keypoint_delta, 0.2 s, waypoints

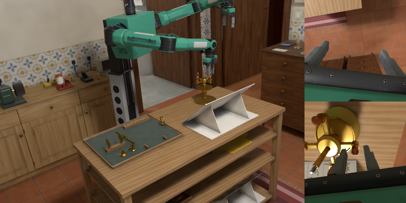R 346 707 2041, 0 100 0, 73 0 69, 36. L 523 418 2249, 0 100 0, -28 0 96, 110. Base. Camera 902, -4 40 92, 99 10 0

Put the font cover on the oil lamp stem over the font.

R499479499500499501500499501 B500500500
